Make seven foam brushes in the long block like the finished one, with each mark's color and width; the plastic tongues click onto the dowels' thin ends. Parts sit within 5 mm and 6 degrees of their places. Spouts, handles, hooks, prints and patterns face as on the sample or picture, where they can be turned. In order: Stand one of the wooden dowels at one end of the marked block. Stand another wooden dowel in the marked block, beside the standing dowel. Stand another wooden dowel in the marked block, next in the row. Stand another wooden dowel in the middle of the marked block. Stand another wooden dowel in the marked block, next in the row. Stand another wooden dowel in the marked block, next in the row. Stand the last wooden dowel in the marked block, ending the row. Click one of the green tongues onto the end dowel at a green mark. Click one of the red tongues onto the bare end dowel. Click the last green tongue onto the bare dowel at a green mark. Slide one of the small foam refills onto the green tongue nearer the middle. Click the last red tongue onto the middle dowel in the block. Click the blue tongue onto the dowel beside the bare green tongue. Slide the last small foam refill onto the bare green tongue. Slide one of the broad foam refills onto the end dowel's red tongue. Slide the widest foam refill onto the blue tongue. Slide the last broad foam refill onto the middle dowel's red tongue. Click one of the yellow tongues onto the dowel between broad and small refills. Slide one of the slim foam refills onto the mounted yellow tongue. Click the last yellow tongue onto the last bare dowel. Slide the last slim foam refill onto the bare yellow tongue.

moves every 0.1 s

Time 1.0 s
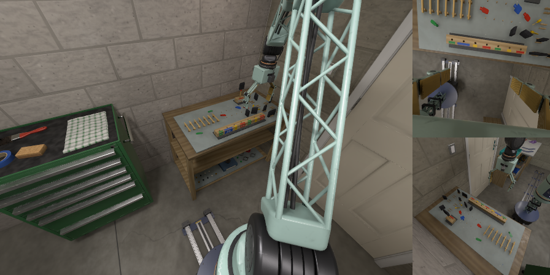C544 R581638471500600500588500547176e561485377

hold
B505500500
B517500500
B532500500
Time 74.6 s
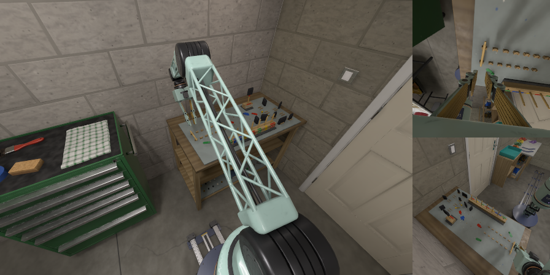C544 R472676472528584454587498550026e484555413

R502546500498502500500
R503539500
R503528501
R503514501
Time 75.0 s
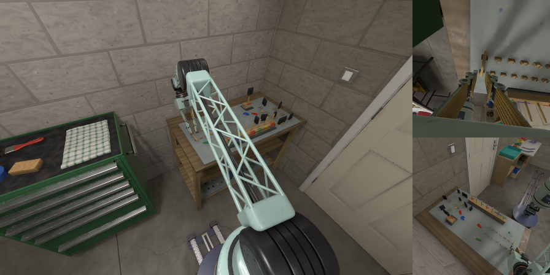C544 R472694471527582449588500548026e484569416

R501505501
hold
hold
R501500500500500500500
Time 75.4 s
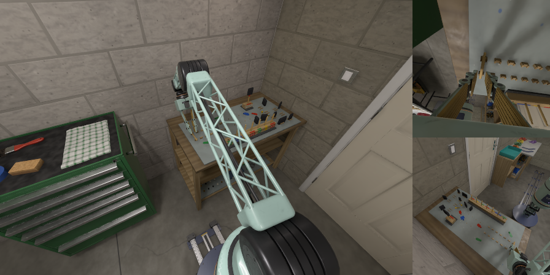C544 R472696472527582450588500548026e484569417

hold
hold
hold
R500505500
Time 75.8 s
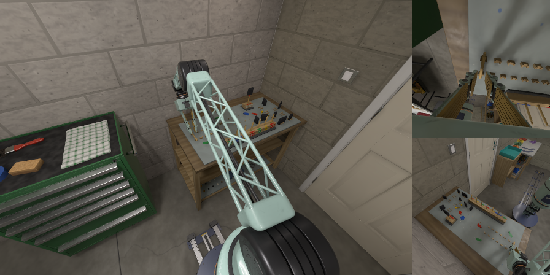C544 R472696472527582450588500548026e484569417

R500509500
R500515500
R501517500
R501516499
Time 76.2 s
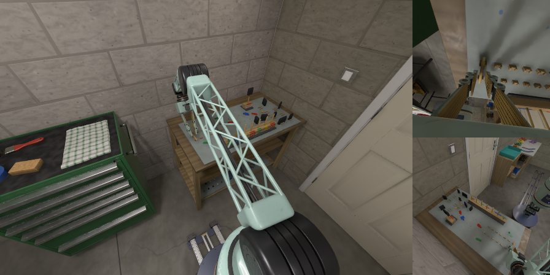C544 R473702472527582449588500548026e484574417

R501511499
R500506500
R500503501
R500501500
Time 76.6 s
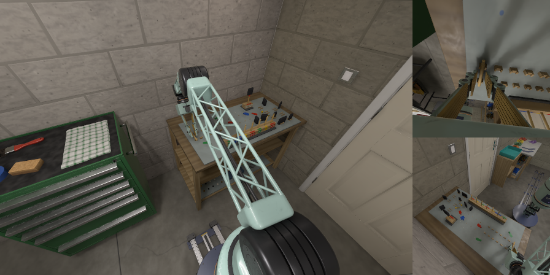C544 R473705472527582449588500548026e484576418

hold
hold
hold
R500501500500500500474
hold
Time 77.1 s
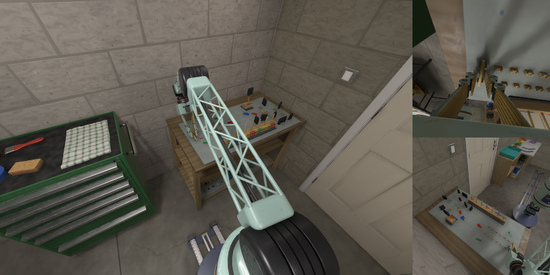C544 R473704472527582450588500548026e484576418

hold
hold
hold
hold
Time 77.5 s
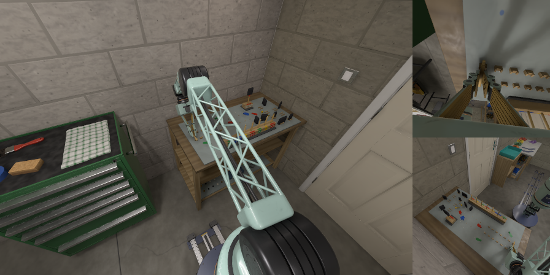C544 R473705471527582450588500548009e484576418

R500499500
R500498500
R500495500
R500490500502499500500
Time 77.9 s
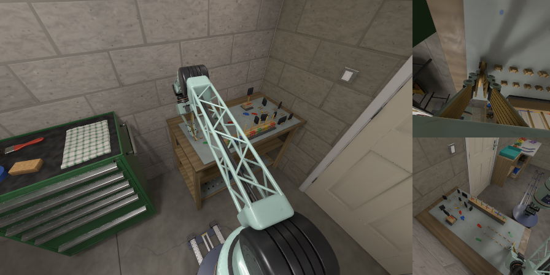C544 R473703471527582450588500548009e484575418

R501486500505497501500
R507483498508496501500
R514481496511495502500
R518480494512495503500
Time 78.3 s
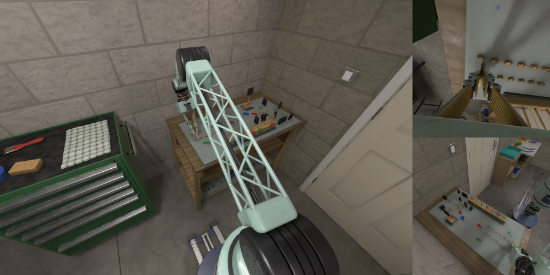C544 R477697470528588462585496553009e484557413

R521479493513494504500
R523479492513494504500
R525478491514494504500
R525477491514494505500
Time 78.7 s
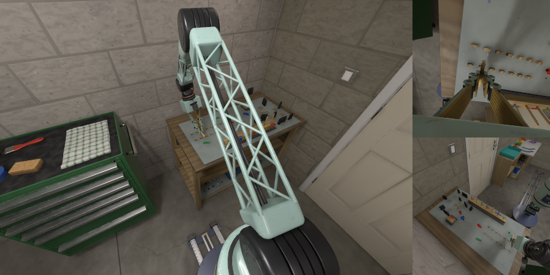C544 R487688467525595483580489559009e491527403

R527477490515494506500
R529477490515494507500
R531479489515494508500
R532481489515495509500
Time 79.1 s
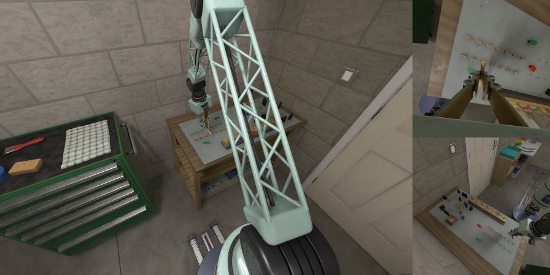C544 R499679462515599508576483563009e503502390

R534485488515496510500
R536488488515497511500
R537492487515498512500
R538495486514499512500
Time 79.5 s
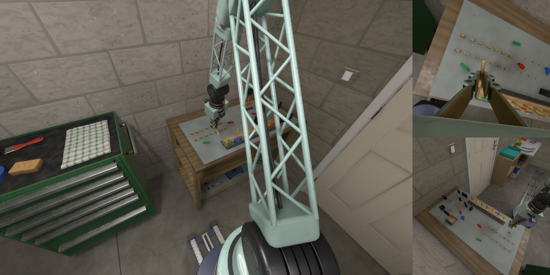C544 R515674456497595531576482562009e520488381

R539498486513500513500
R538502484513502513500
R536502486513503514500
R534502487513503514500
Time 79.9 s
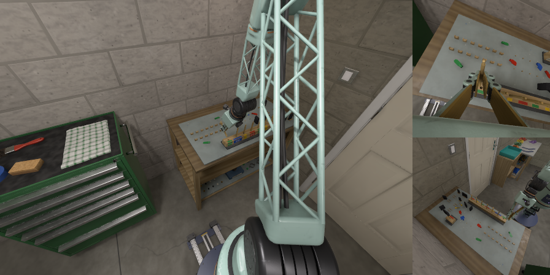C544 R531674450482585549581485556009e542487381

R529503490513504515500
R523505492512504515500
R515509495512503515500
R507512498512502516500
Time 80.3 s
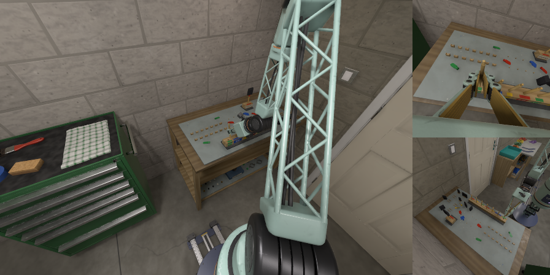C544 R540676447469570564587493550009e563497388

R502513501512502515500
R500510501509501511500
R500507501506500507500
hold
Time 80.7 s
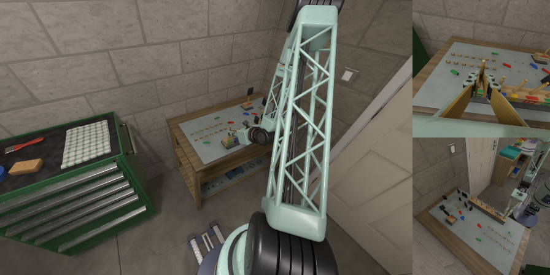C544 R540679447462558572588499547009e575513397

hold
hold
hold
hold
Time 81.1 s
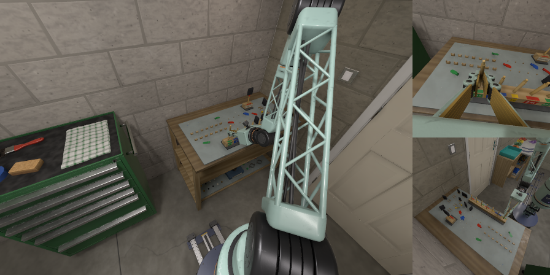C544 R540680447461557572588500548009e576514398

R499503500
R499506500500500501500
R500508500
R500509500
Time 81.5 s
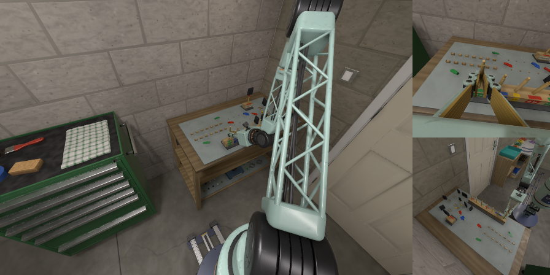C544 R540682447461557572588500548009e577516399

R500514500
R500519500
R500519500
R500517499
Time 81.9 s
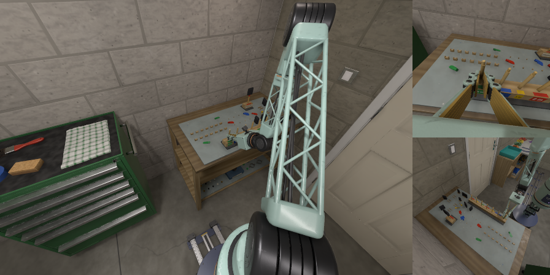C544 R540690447460557572588500548009e578524404

R500512500
R500507500
hold
hold
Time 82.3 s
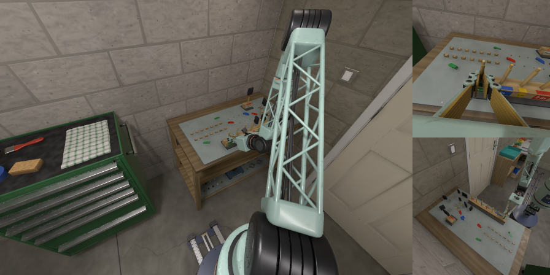C544 R540692447460557572588500548009e579528405

hold
R500500500500500500526
hold
hold
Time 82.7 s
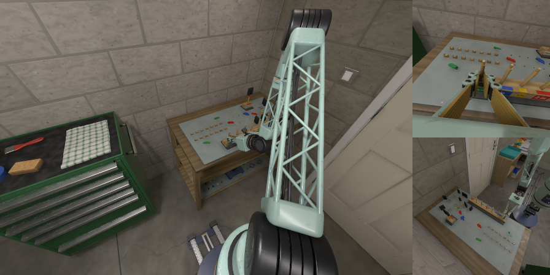C544 R540692447460557572588500548013e579528405

hold
hold
hold
R501499499
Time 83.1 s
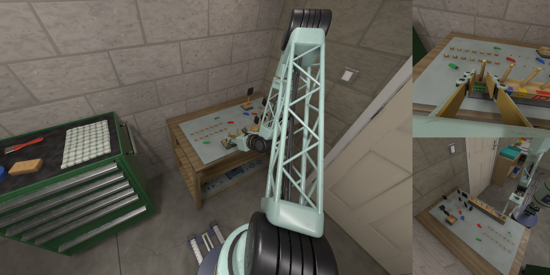C544 R540692447460557572588500548036e579528405

R501497498
R503493495499500499500
R504490491498499498500
R505483490497497494500
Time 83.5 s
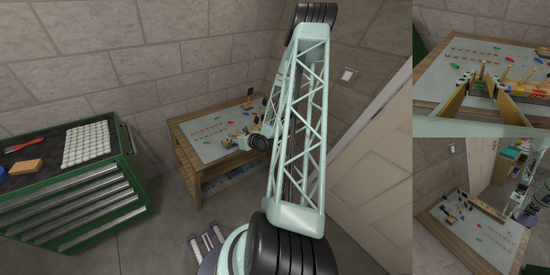C544 R541689444461559571587499548036e579524403

R504475493497495490500
R502468495496493486500
R499466498495492484500
R495466500495491483500
